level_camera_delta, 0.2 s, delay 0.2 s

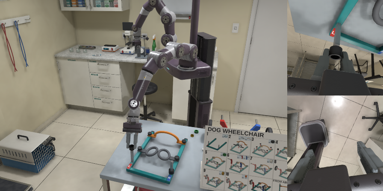R -66 563 1968, 0 100 0, -22 0 97, 94. L -82 771 966, -7 87 -49, 99 0 -15, 27. Base. Camera 898, -1 44 90, 100 2 0

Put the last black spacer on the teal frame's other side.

R500500501 L499509499500500500490 B500500500
